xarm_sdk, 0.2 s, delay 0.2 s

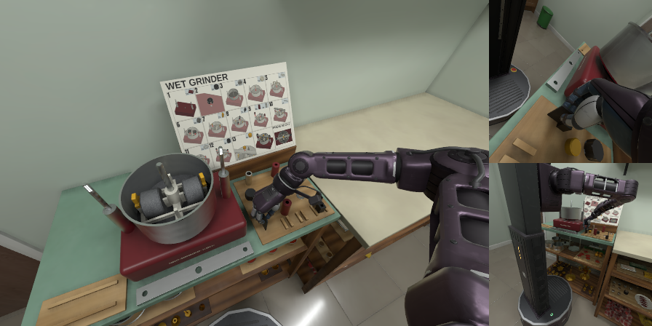R 388 -109 882, 0 0 -100, -25 97 0, 8, tips 13 29 105, 20 50 105, 5 50 105, -8 34 55, -18 33 50. Base. Head -8 46. Camera 131 -14 1390, 69 -9 -72, -14 -99 0
arm.set_servo_cartesian([387.7, -108.9, 882.4, -179.9, 0.0, -165.7])
arm.set_gripper_position(85)
arm.move_thumb(12.5, 29.5, 104.6)
arm.move_index(20.2, 50.2, 105.4)
arm.move_middle(4.8, 50.1, 105.2)
arm.move_ring(-8.1, 33.8, 55.2)
arm.move_little(-18.1, 32.6, 49.7)
base.move(0.0, 0.0, 0.0)
head.move(-7.9, 46.0)

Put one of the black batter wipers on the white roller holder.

arm.set_servo_cartesian([387.8, -108.9, 882.4, -179.9, 0.0, -165.7])
arm.set_gripper_position(0)
arm.move_thumb(12.5, 35.5, 104.6)
arm.move_index(20.3, 43.5, 105.5)
arm.move_middle(4.8, 44.0, 105.2)
arm.move_ring(-8.2, 33.9, 55.0)
arm.move_little(-17.9, 32.6, 49.8)
base.move(0.1, -0.2, 0.0)
